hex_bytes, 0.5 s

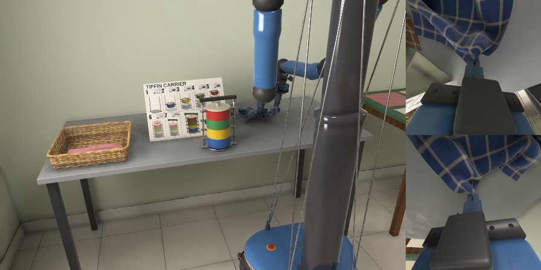R 408 634 1800, -7 99 8, -71 -11 69, 2. L 284 609 1644, -7 99 13, 72 15 -68, 2. Base. Camera 715, -2 42 91, 100 4 0

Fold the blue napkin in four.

6B45B73FC6EF834718FB58E7ABE4638D08F771CF24800800800
